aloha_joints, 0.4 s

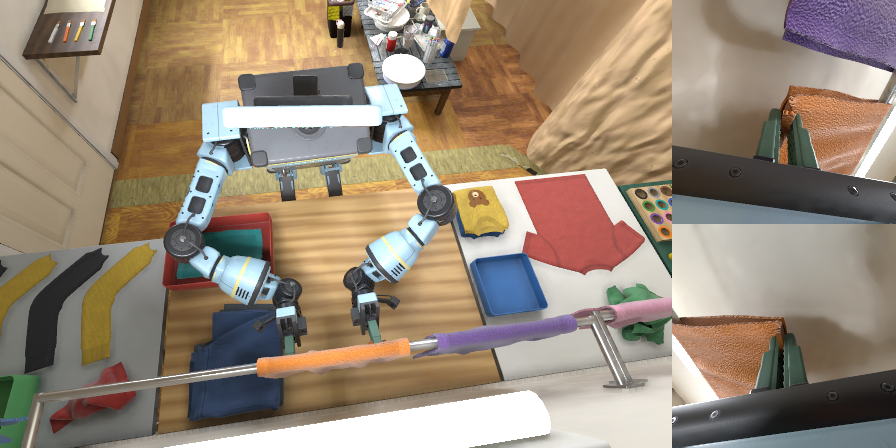R joints 119 27 -105 89 -38 -75 28, 732 -130 1027, 89 0 46, 46 0 -89, 3. L joints 128 16 -119 85 -27 -83 35, 733 78 1028, 89 0 45, -45 0 89, 10. Torso joints 320. Base. Camera 777 -49 1835, -42 9 -90, 17 98 2
[2.237, 0.275, -2.076, 1.477, -0.463, -1.445, 0.608, 0.09, 2.079, 0.471, -1.840, 1.553, -0.665, -1.316, 0.493, 0.03, 0.320, 0.000, 0.000, 0.000]

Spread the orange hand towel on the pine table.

[2.222, 0.286, -2.047, 1.479, -0.481, -1.435, 0.588, 0.05, 2.082, 0.472, -1.839, 1.555, -0.663, -1.316, 0.490, 0.00, 0.319, 0.000, 0.000, 0.000]
